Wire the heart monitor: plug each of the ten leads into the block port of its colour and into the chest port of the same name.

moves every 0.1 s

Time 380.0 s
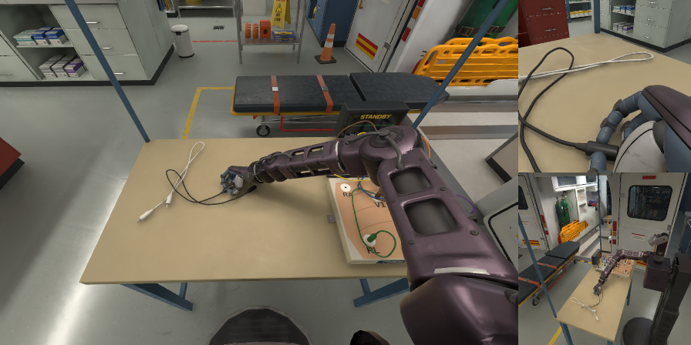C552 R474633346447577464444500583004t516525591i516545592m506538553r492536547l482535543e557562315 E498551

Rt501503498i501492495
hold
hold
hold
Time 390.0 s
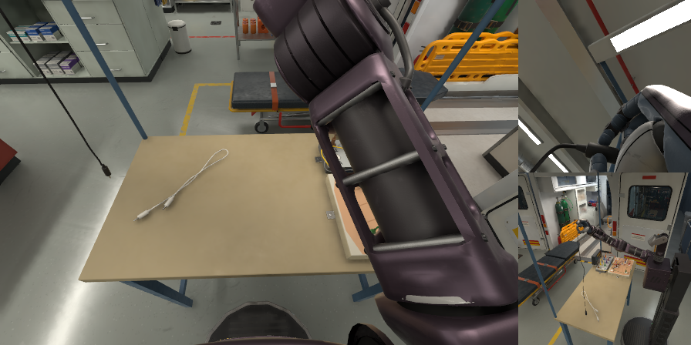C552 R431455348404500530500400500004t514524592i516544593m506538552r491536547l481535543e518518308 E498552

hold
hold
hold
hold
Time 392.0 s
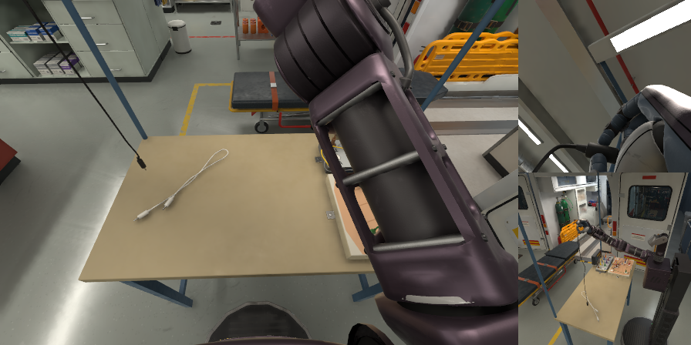C552 R431455348404500530500400500004t514524592i516544593m506538552r491536547l481535543e518518308 E498552

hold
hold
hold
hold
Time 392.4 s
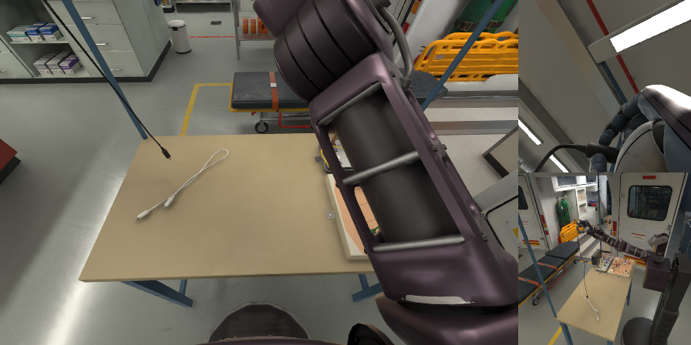C552 R431455348404500530500400500004t514524592i516544593m506538552r491536547l481535543e518518308 E498552

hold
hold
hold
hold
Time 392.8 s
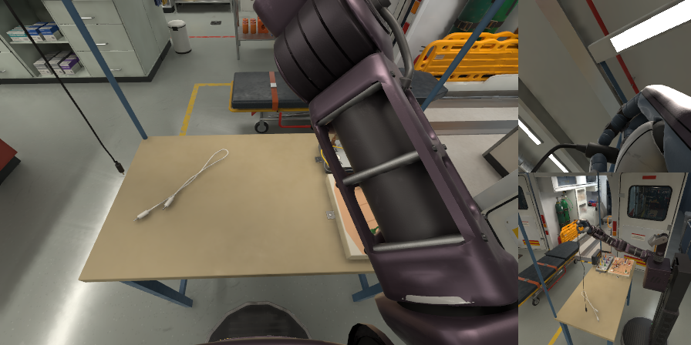C552 R431455348404500530500400500004t514524592i516544593m506538552r491536547l481535543e518518308 E498552

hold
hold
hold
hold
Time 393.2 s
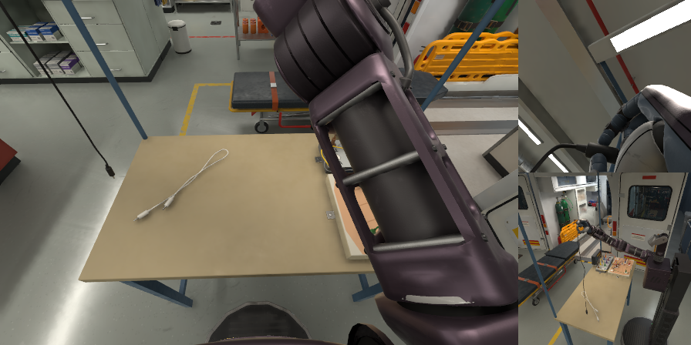C552 R431455348404500530500400500004t514524592i516544593m506538552r491536547l481535543e518518308 E498552

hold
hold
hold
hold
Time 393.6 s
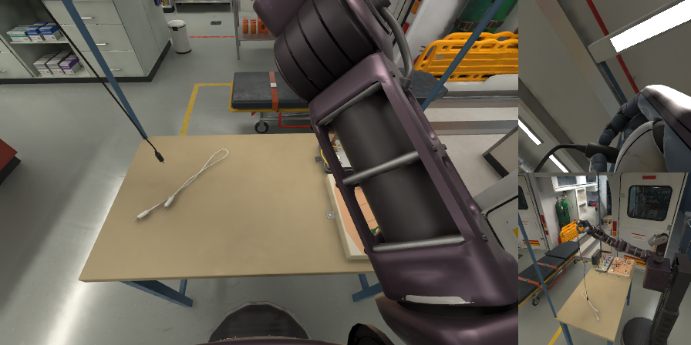C552 R431455348404500530500400500004t514524592i516544593m506538552r491536547l481535543e518518308 E498552

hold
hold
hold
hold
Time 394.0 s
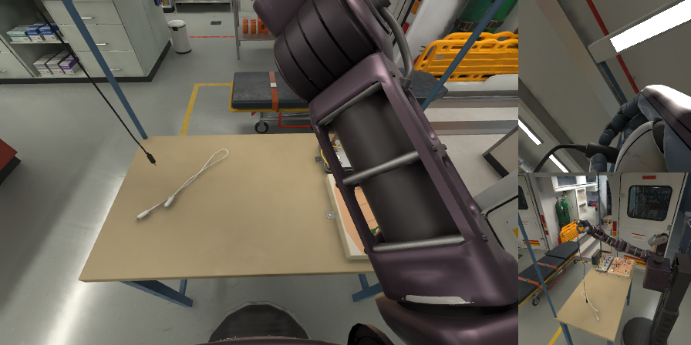C552 R431455348404500530500400500004t514524592i516544593m506538552r491536547l481535543e518518308 E498552

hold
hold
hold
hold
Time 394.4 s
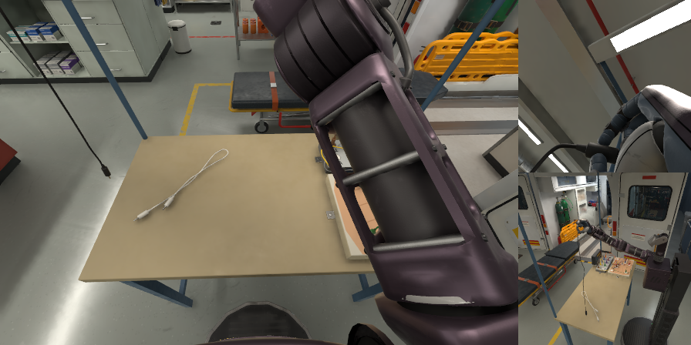C552 R431455348404500530500400500004t514524592i516544593m506538552r491536547l481535543e518518308 E498552

R510503497501502501500
R522507495503504502500
R535512495505507504500
R543515494506509505500
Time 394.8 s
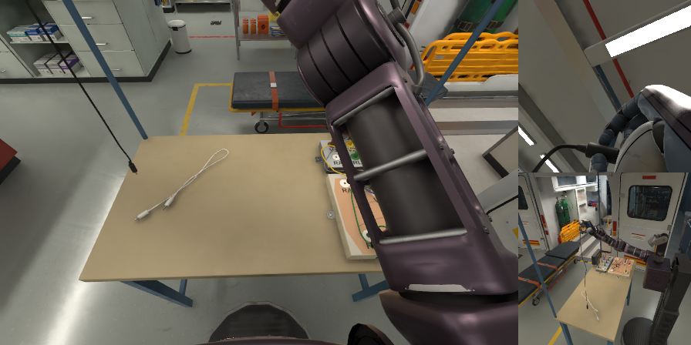C552 R439457347406497534502400497004t514524592i516544593m506538552r491536547l481535543e527523312 E498552

R546517493506510506500t499508496i503486488
R547517492507510506500t500510495i504485487
R547517492507509506500t500511494i504483486
R547517492507510506500t500513494i504482485
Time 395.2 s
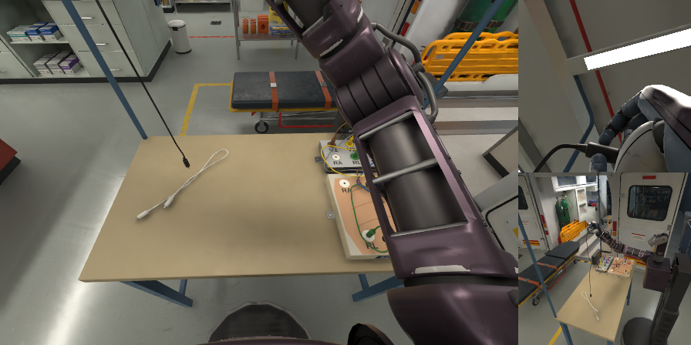C552 R457464345412486546509401488004t514524592i516544592m506538552r491536547l481535543e542537317 E498552

R546518494506511505500t501515492i505481483e536533500
R546521495505513504500t501516492e538530498
R546525498503515503500
R546528501500518502500
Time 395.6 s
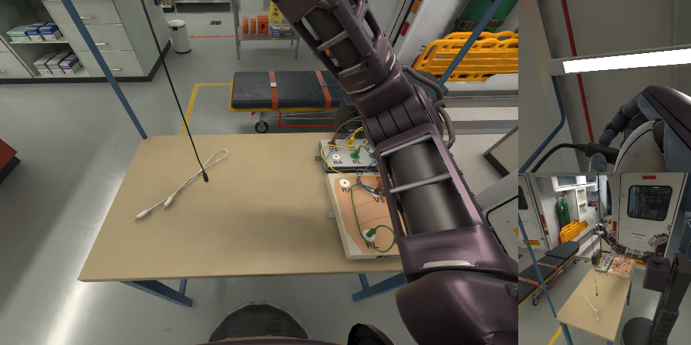C552 R476471344422478559512403480004t514524592i516544592m506538552r491536547l481535543e556548316 E498552

R544533505497521500500
R542537508495523498500e541515485
R540541511493524497500e540514483
R540543514493524497500e535516482
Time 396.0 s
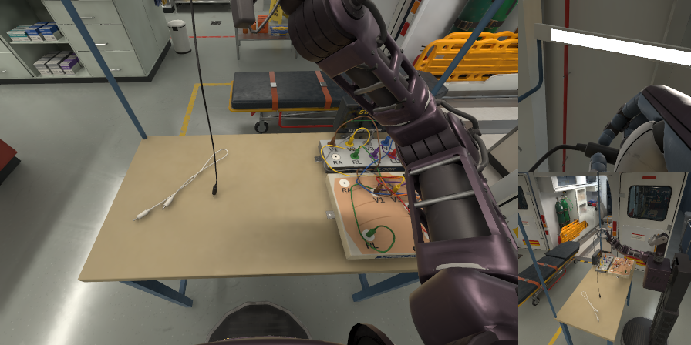C552 R494486348443483580505402483004t514524592i516544592m506538552r491536547l481535543e572556311 E498552

R539544516494521498500e528522482
R539545518495519499500e526526480
R540546519496517499500
R540546519498516499500
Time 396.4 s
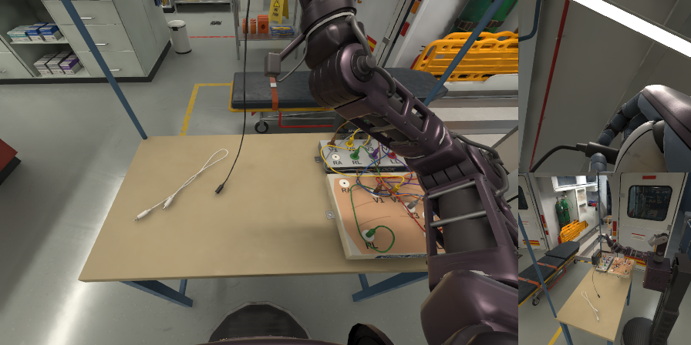C552 R510504356466490594499401489004t514524592i516544592m506538552r491536547l481535543e582566303 E498552

R541548519499515499500
R539549518499514499500e517530473
R536552511498514500500t500514493i505482485e516527472
R532556502498513501500t499512494i504484486e515527470
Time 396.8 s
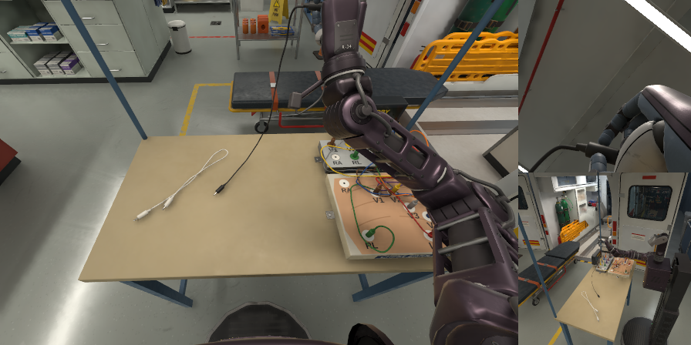C552 R527523363484492598496400492004t514524592i516544592m506538552r491536547l481535543e589578293 E498552

R525558488497512501500t499510495i503485488
R518558478496510502500t499511494i504483486
R510557469495509503500t500513493i504482484
R503556465494508504500t500515492i504481483e502526468
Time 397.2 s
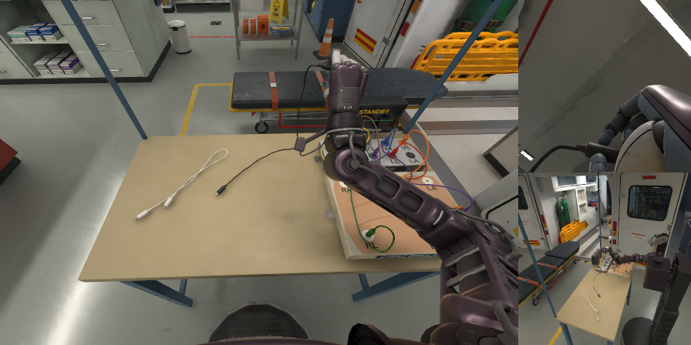C552 R535546356498497600498400497004t514524592i516544592m506538552r491536547l481535543e593589280 E498552

R494554464492506506500t500516492e496527472
R486553464490503509500e485534471
R477548465488501511500e470547466
R470544466486500513500e459550463
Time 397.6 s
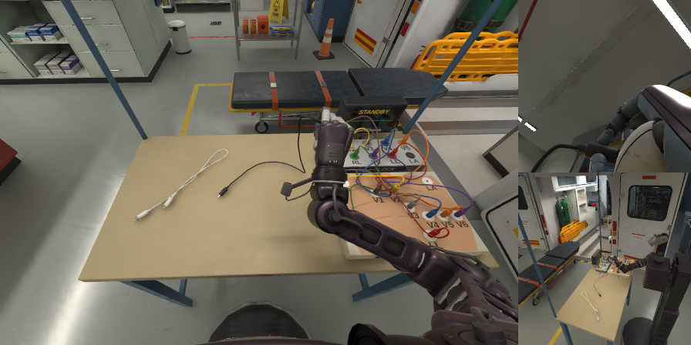C552 R532567342503509600509401509004t514524592i516544592m506538552r491536547l481535543e588602268 E498552

R465541466485499514500t500514493i504482485e451548459
R464540467484498515500t499508496i503486489e449541455
R465539469484498515500t499506497i502488491e450533453
R466539469484498515500e455524455
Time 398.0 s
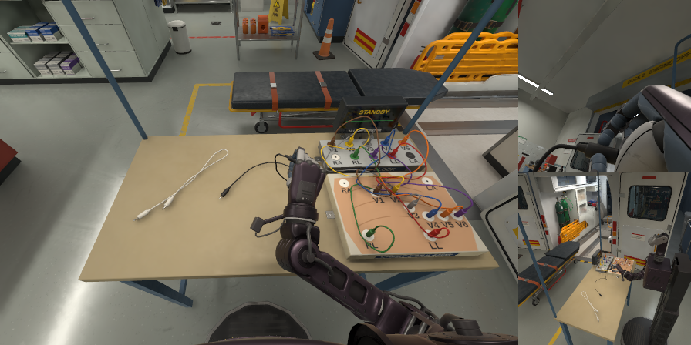C552 R519583329498530595527408530004t514524592i516544592m506538552r491536547l481535543e569619251 E498552

R468538471483498516500e457517452
R471538472482498517500e461511454
R475537474481499518500e468505461
R477537476480499519500
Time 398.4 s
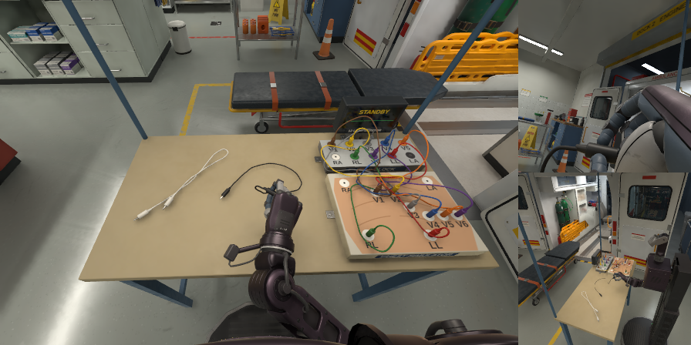C552 R508598318487550586545426550004t514524592i516544593m506538552r491536547l481535543e554623234 E498552

R479536477479499519500
R482535478478500519500t499507497i502487490e478497469
R484535479478500519500e480495470
R484534480478500519500e485495476
